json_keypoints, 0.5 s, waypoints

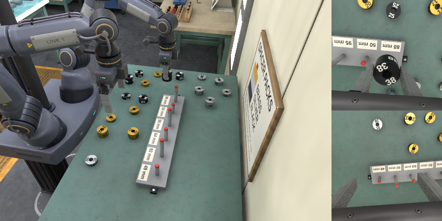R 409 -177 1180, 0 0 -100, 0 100 0, 110. L 505 183 1043, 0 0 -100, 0 100 0, 46. Base. Camera 670 -739 1666, -13 73 -67, 98 19 1
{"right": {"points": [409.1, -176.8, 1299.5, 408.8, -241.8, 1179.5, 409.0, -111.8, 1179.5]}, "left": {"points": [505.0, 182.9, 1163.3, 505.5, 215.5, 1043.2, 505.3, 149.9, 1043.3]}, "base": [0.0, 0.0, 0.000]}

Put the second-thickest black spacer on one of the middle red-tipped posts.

{"right": {"points": [409.3, -177.5, 1299.4, 409.0, -242.4, 1179.3, 409.1, -112.4, 1179.4]}, "left": {"points": [535.8, 69.3, 1160.4, 538.0, 91.6, 1040.4, 535.0, 46.7, 1040.4]}}
